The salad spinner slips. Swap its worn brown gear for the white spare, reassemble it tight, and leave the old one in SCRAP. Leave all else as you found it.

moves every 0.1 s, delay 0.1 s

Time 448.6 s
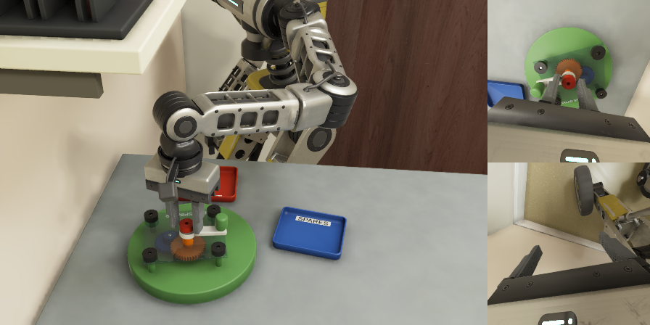C535 R481769635500600500546500411110e520656654 L480647414500600500401500515033e541604450

L500499500500442500500
L500500500500442500500
L500500500500443500500
L500500500500443500500
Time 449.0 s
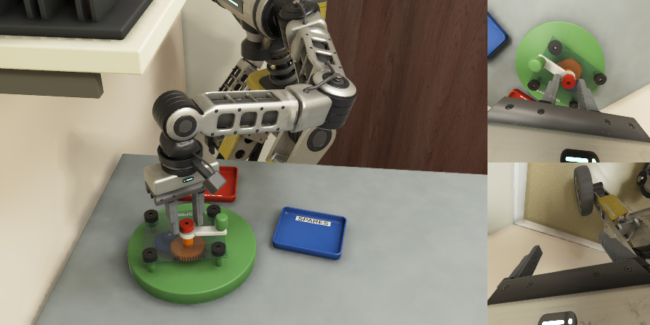C535 R481769635500600500546500411110e520656654 L479647414500600500432500426033e541605450

L500500500500442500500e501498500
L500500500500442500500
L500500500500443500500
L500500500500443500500
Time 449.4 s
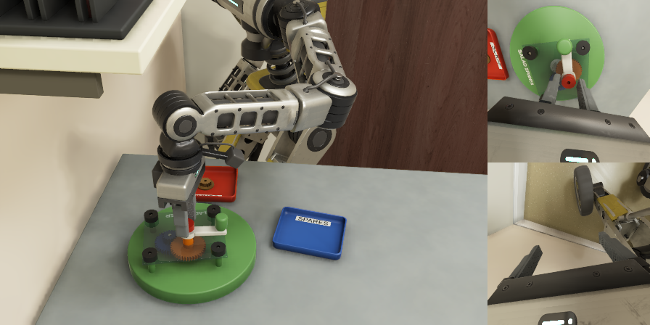C535 R481769635500600500546500411110e520656654 L479647414500600500513500401033e541605450

L500500500500442500500
L500500500500442500500
L500500500500443500500
L500500500500443500500
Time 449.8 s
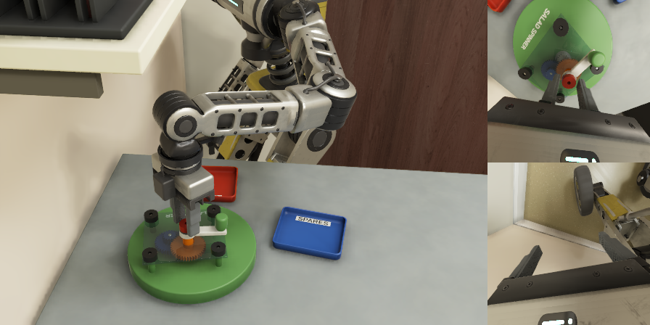C535 R481769635500600500546500411110e520656654 L479647414500600500578500437033e541605450

L500500500500442500500
L500500500500442500500
L500500500500443500500
L500500500500443500500
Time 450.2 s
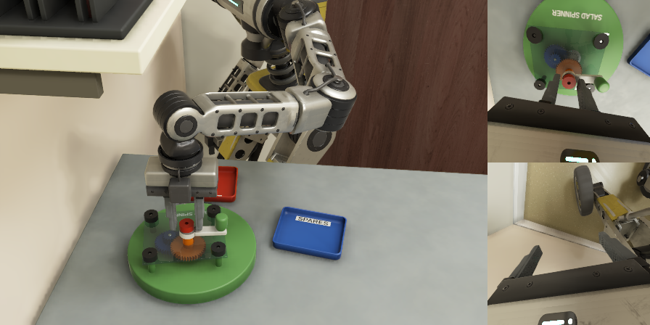C535 R481769635500600500546500411110e520656654 L479647414500600500595500530033e541606450

L500500500500442500500
L500500500500442500500e499498499
L500500500500442500500
L500500500500442500500
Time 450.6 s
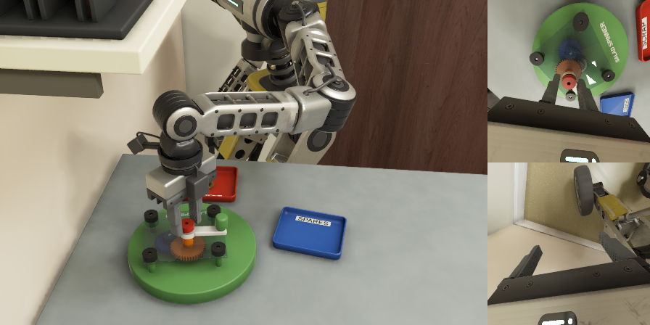C535 R481769635500600500546500411110e520656654 L479647414500600500548501588033e541606450

L500500500501447500500
L500500500500467500500
L500500500500488500500
hold
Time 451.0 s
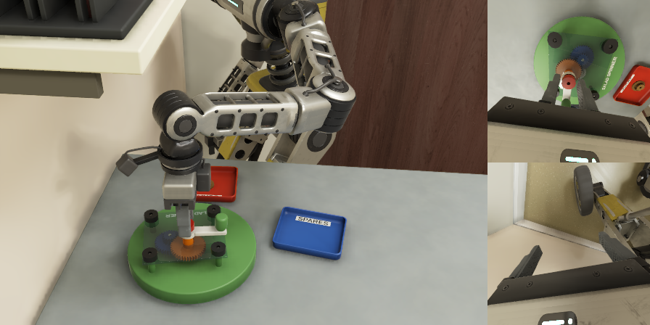C535 R481769635500600500546500411110e520656655 L479647414500600500498500600033e540606450

hold
L500500500500501500467
hold
hold
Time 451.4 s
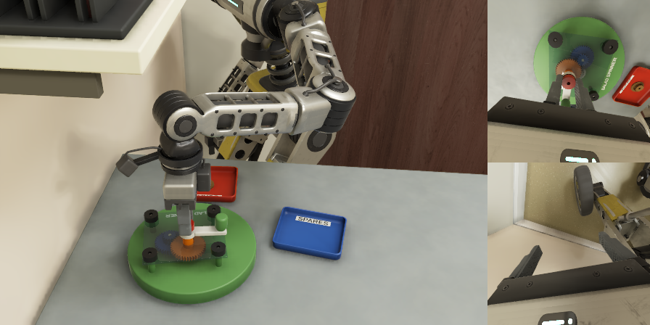C535 R481769635500600500546500411110e520656655 L479647414500600500499500600024e540606450

hold
L500500500500504500500
L500500500500524500500
L500500500500546500500
L500500500500555500500
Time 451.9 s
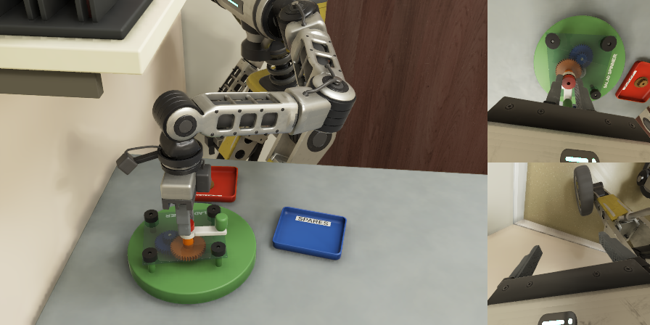C535 R481769635500600500546500411110e520656655 L479647414500600500524500597024e540606450

L500500500500557500500
L500500499500558500500
L500500499500558500500
L500500499500557500500
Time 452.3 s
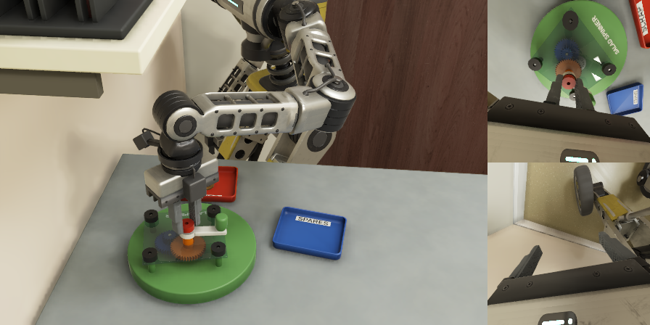C535 R481769635500600500546500411110e520656655 L480647414500600500589500545024e540606450

L500500500500557500500
L500500500500558500500
L499500500500558500500
L499500500500558500500
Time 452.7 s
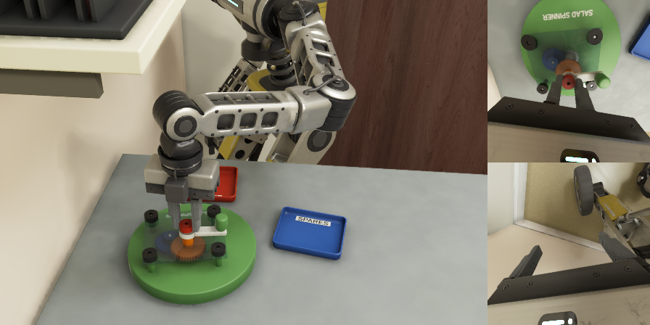C535 R481769635500600500546500411110e520656654 L480647414500600500587500451024e540606450

L499500500500558500500
L499500500500558500500
L499500500500557500500
L499500500500557500500
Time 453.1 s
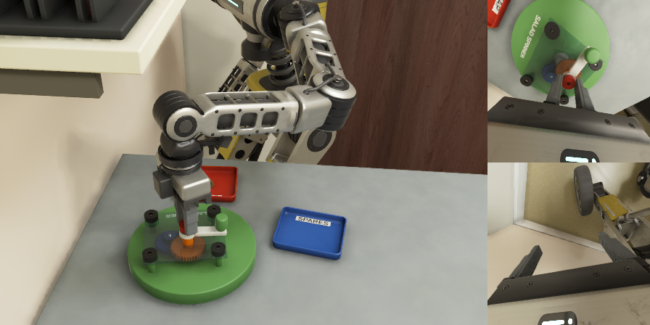C535 R481769635500600500546500411110e520656654 L480647414500600500529500404024e541605450

L499500500500558500500e501497500
L499500500500558500500
L499500501500558500500
L499500501500558500500
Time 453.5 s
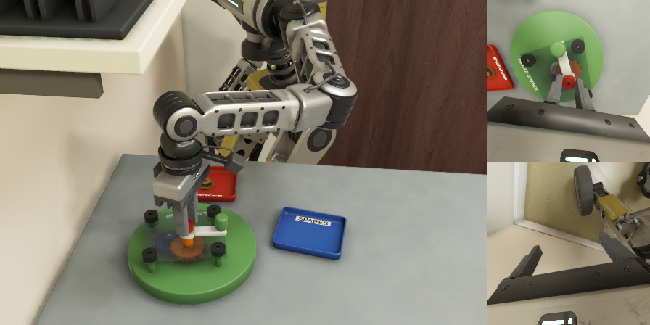C535 R481769635500600500546500411110e520656654 L480647414500600500445500416024e541604450

L499500501501558500500
L499500501501558500500
L499500501500558500500
L499500501500558500500
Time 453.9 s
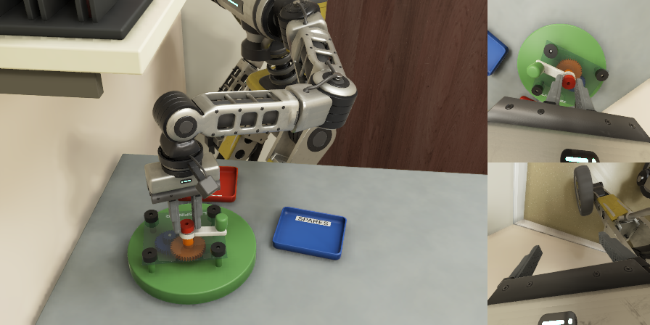C535 R481769635500600500546500411110e520656654 L480647414500600500401500488024e541604450

L499500501500554500500
L500500501500533500500
L500500501500512500500
hold
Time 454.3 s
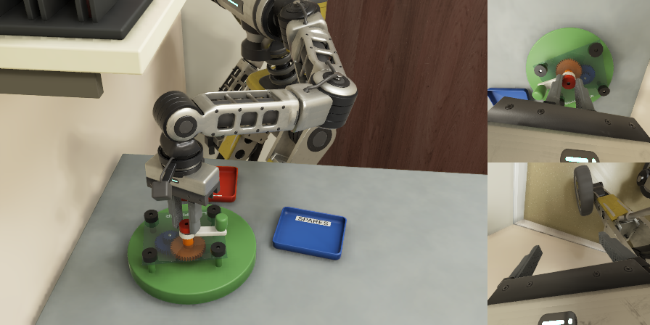C535 R481769635500600500546500411110e520656654 L480647414500600500412500548024e541604450

hold
L500500501500499500510
L500500501500499500509
hold
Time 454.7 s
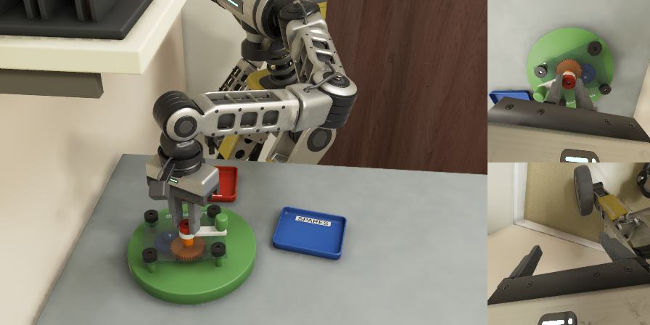C535 R481769635500600500546500411110e520656654 L479647414500600500413500549034e541604450

hold
L500501500500496500500
L500500500500476500500
L500499500500454500500
